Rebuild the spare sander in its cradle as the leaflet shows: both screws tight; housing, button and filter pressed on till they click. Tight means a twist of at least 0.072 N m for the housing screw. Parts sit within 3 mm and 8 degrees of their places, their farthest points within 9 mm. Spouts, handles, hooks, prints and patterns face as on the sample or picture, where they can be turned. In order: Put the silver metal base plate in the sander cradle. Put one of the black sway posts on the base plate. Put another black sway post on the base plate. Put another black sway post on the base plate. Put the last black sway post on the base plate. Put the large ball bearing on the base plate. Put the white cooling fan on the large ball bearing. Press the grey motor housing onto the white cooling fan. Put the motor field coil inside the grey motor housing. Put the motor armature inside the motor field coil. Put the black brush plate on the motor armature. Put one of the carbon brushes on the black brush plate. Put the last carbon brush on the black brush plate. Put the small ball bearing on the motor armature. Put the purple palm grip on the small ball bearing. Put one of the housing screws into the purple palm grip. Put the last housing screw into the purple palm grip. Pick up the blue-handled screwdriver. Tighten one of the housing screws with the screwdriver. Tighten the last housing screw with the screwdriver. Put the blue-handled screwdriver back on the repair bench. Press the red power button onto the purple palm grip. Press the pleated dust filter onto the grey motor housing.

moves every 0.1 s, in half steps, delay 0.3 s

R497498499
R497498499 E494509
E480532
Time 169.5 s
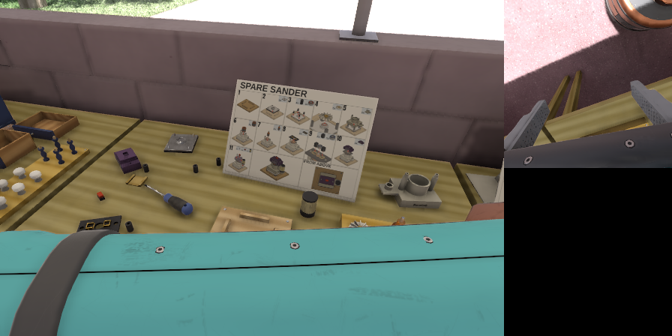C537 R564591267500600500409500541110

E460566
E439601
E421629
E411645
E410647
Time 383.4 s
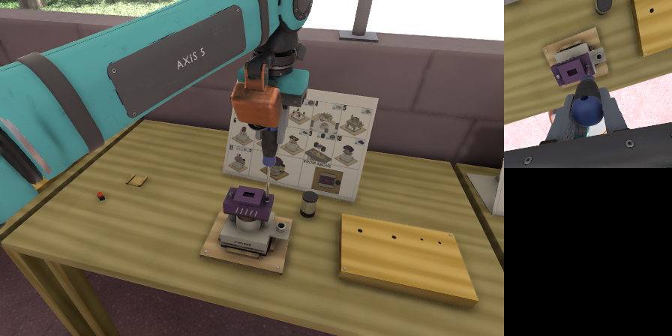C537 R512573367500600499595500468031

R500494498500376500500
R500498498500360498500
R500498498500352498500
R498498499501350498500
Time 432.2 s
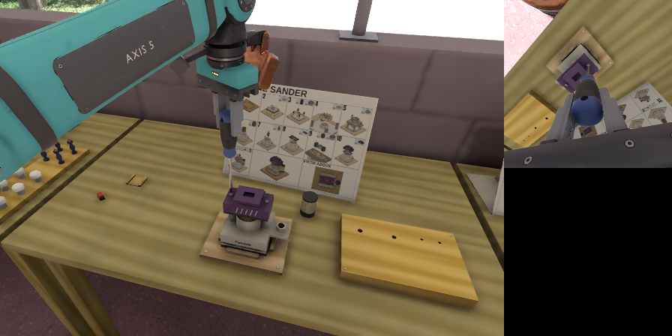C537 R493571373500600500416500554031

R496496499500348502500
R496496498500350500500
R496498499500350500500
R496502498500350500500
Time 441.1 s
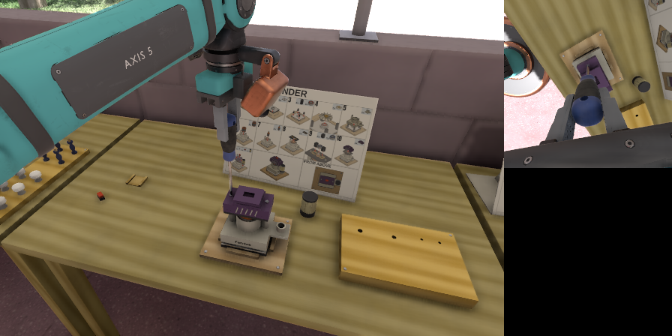C537 R492573372501600500558499582031

R498500499500630500500
R498500500500586500500
hold
hold
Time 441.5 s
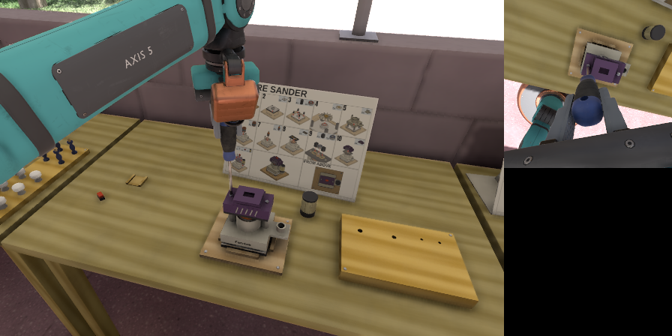C537 R492573372500600500600500504031

R500500498
hold
hold
R500496498500492500500
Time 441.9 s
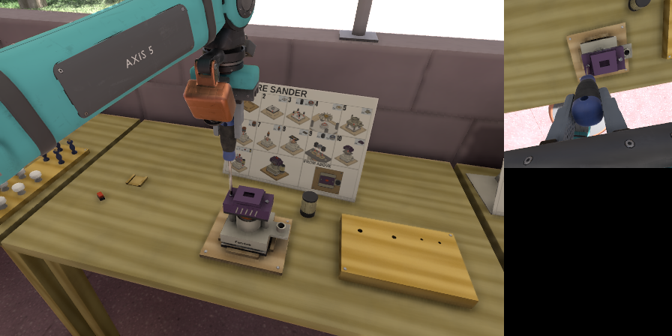C537 R492573373500600499597500477031

R500492498500484500500
R500488498500468500500
R499486496500452500500
R497488496500420500500
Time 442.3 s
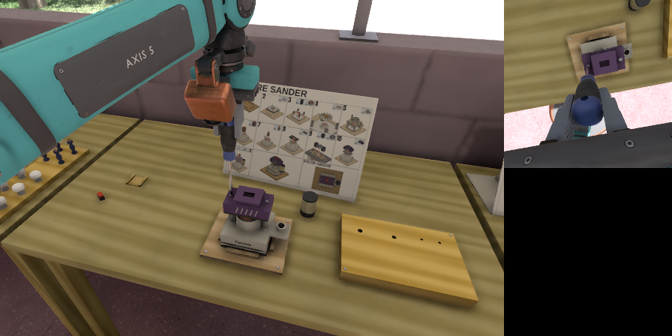C537 R492573373500600499598500478031

R500492498500388500500
R500494498500364498500
R500496498500354498500
R501496498501352498500
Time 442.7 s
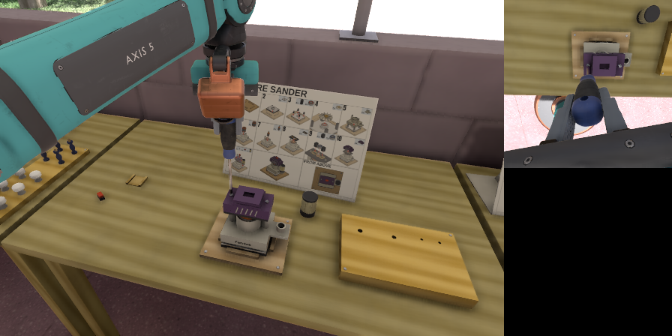C537 R492572372500600499600500507031

R499498497500350500500
R501498499500350500500
R500498500500350500500
R500498500500350500500
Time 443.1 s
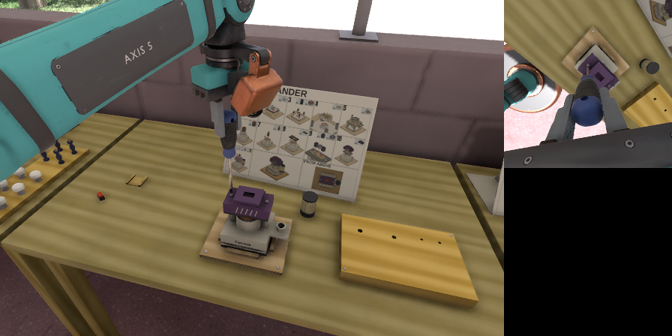C537 R492572372501600500566500575031

R500496500500350500500
R498496500500350500500
R498496500500350500500
R498498499500350500500
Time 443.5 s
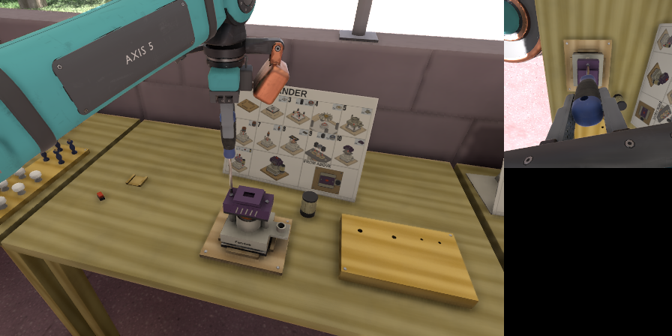C537 R493572373501600500491500600031

R498498499500348500500
R499498499500348500500
R497498499500348500500
R497498499500350500500
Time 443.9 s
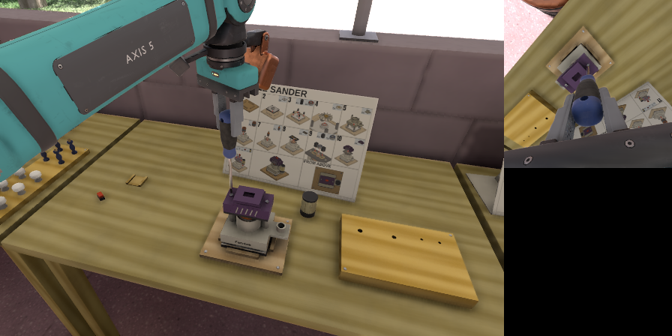C537 R493572373501600500421500562031

R496498499500350502500
R496496498500350502500
R496498499499350502500
R496500498500350500500
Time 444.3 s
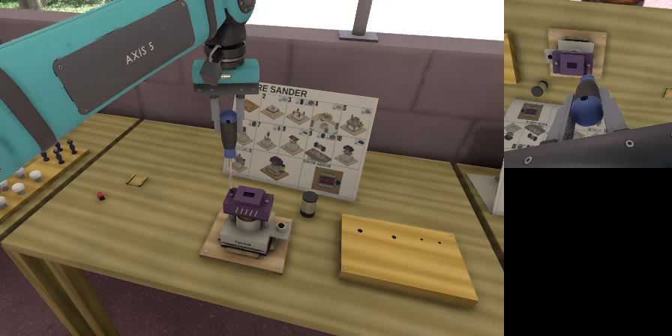C537 R492572373500600501401500485031

R497504498500354500500
R497508497500378500500
R498510497499416498500
R499508498499484498500
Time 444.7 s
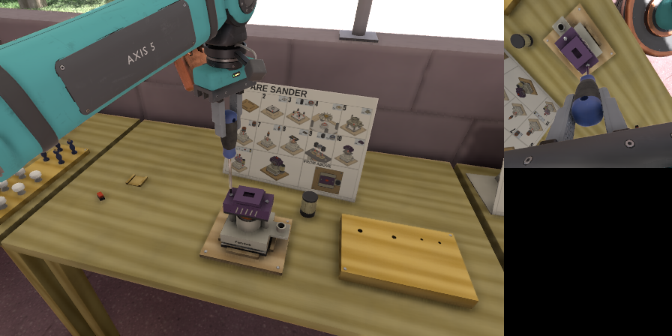C537 R492572373499600500443500418031

R500504498500550500500
R500500500500604500500
R502500499500632500500
R502500499500646500500
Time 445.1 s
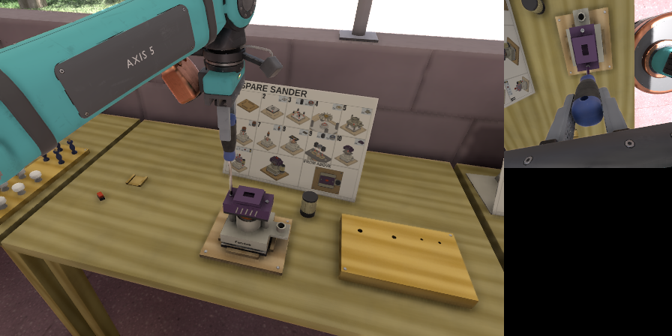C537 R492573373500600500480500402031

R502500499500652500500
R500500497500654500500
R499500497500656500500
R499500497500656500500
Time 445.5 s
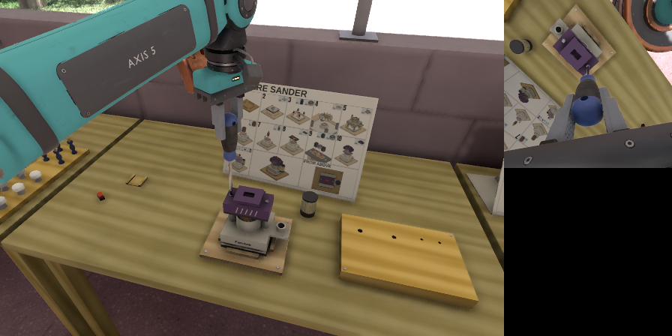C537 R492573373499600500423500436031

R501500496500656500500
R500500496500656500500
R499500496500656500500
R498500496500656500500
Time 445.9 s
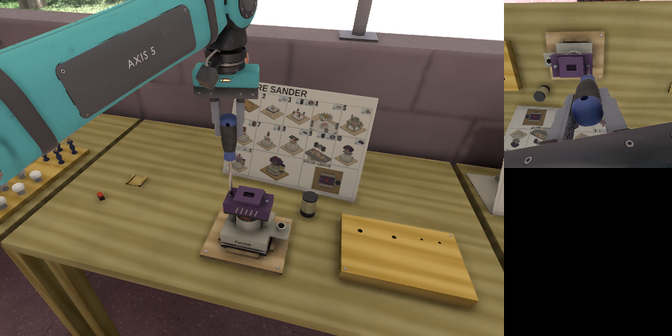C537 R492573373500600501401500514031

R498500497500656500500
R497500497500656500500
R499500497500656500500
R499500498500656500500
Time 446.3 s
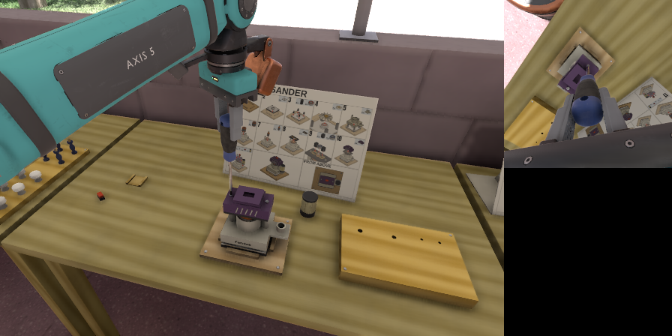C537 R493573373500600501443499582031

R498500498500656500500
R498500498500642500500
R497500499500600500500
R499500498500556500500
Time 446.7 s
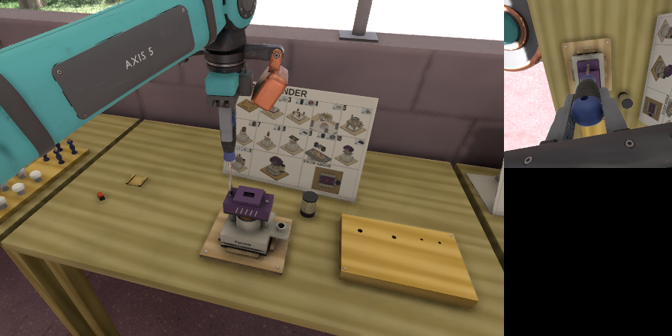C537 R492573372500600500522500597031

hold
hold
hold
R499500499500496500508
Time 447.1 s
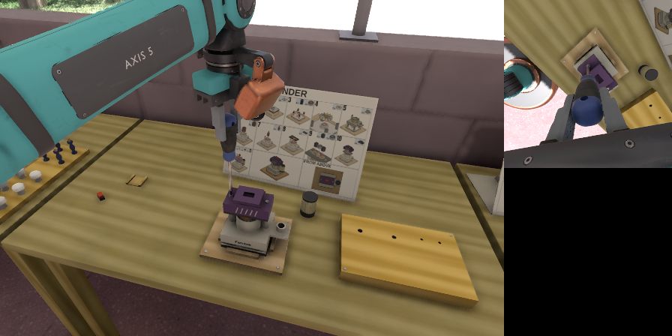C537 R492573372500600500568500574031

R499496499500488500500
R499484499500486500500
R496472501
R482466510503494503500
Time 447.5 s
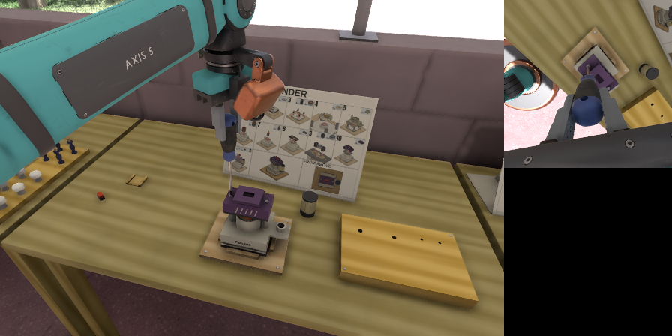C537 R492573372500600500568500573031

R461470522506498508500
R428494544512498514500
R396522565517498520500
R368558585520496528500
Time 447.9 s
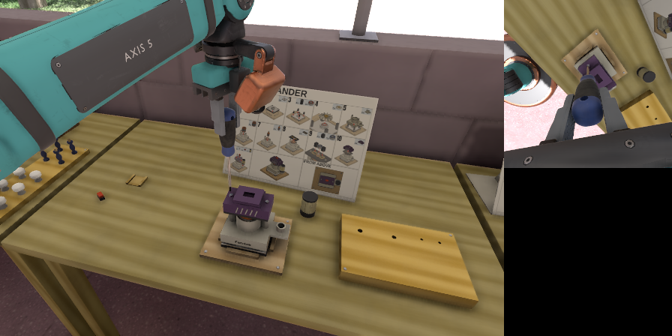C537 R490570374499600501564500577031

R351586596524496532500
R341606603526496535500
R337616604527498534500
R341620602527498535500
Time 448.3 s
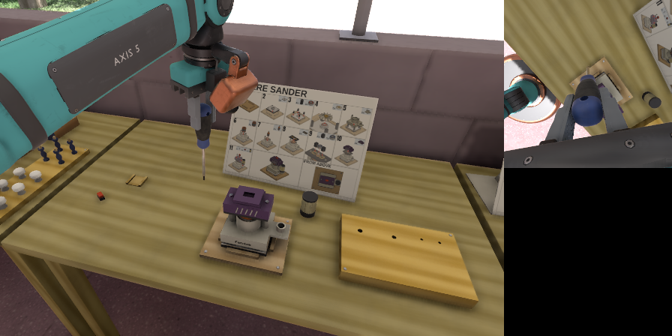C537 R476574383489599508563500578031

R350620597526498533500
R373616581522498528500
R400608564519498521500
R436586538512500513500
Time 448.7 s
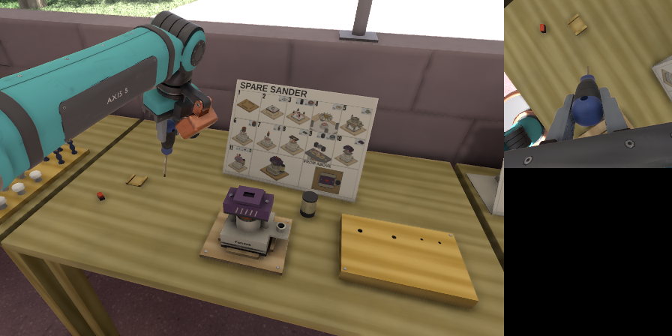C537 R451592400472593521561500579031

R464564519
R490542503
R504530495499500498500
R516526485496500495500
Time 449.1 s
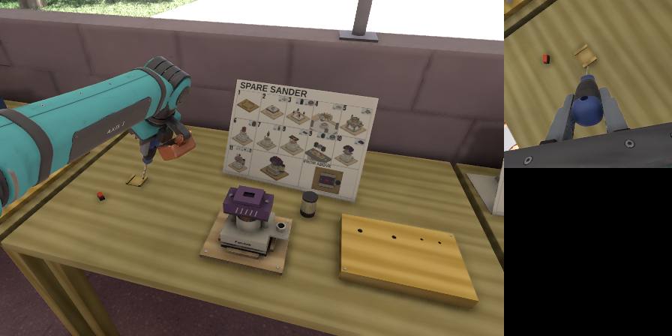C537 R436608410461587529560500580031

R525528481492500489500
R537534472488500484500
R545540466485500481500
R551550459483500478500
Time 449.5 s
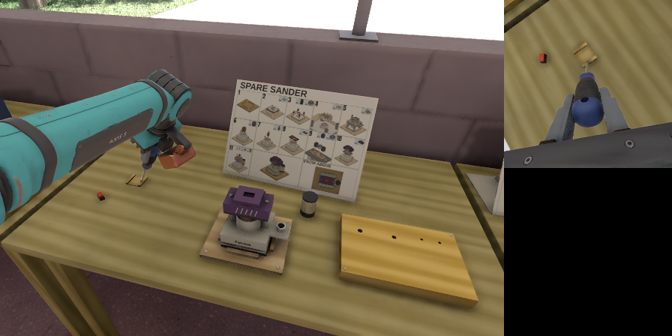C537 R436614409461587530561500580032

R555560456482500476500
R553566457479500473500
R548572461479500473500
R543576465479500473500
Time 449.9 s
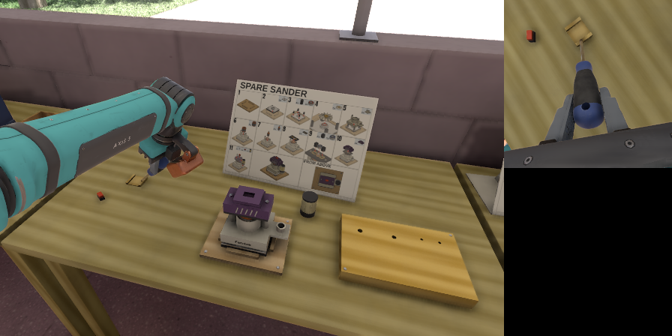C537 R443620404470592523561500580032

R539576468479500473500
R532574473481500474500
R526572478482498476500
R521562484484498479500
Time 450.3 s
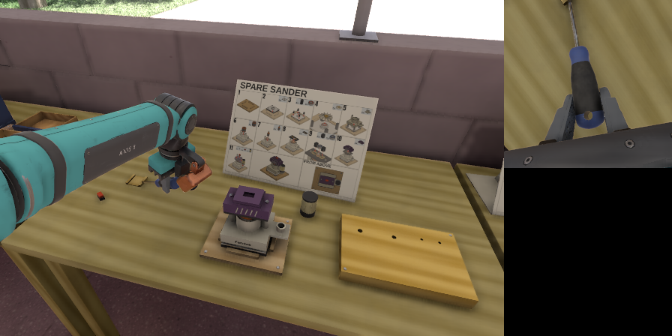C537 R451632399483598513561500580032

R513552488487500482500
R508536491492500486500
R505524494496500491500
R502512496498500494500
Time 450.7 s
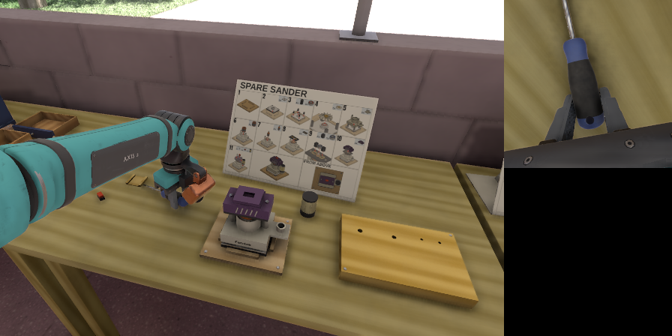C537 R455643395495600503560500580032

R503504498498500497500
R500500497
hold
hold
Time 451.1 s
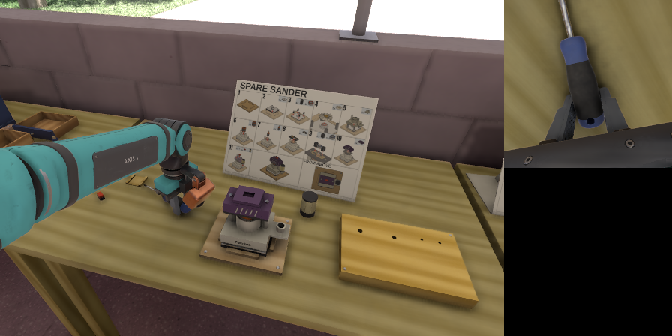C537 R456647395500600501560500580032

R499498498500500500514
hold
hold
hold
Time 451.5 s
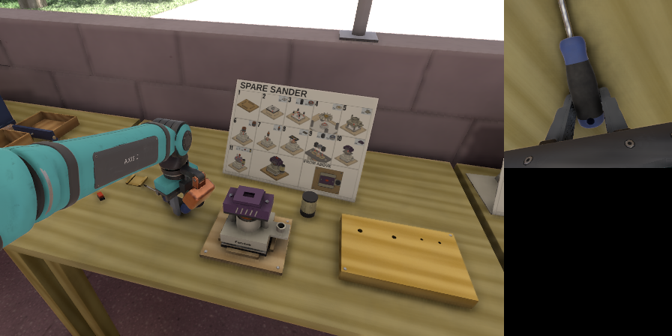C537 R456648395500600500560500580035

R502490499
R502478499
R499458498
R496438498
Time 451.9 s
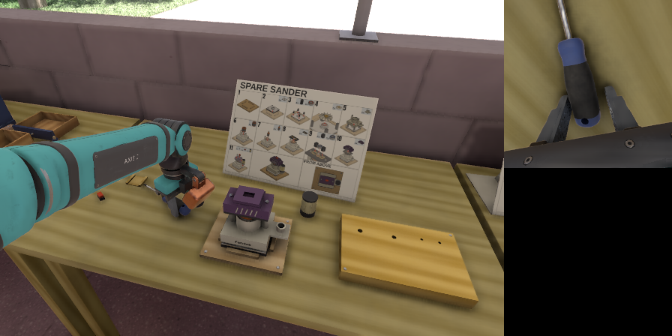C537 R456648395500600500560500580046

R483434500
R461446504500504500500
R424468512500506500500
R386484521500510500500
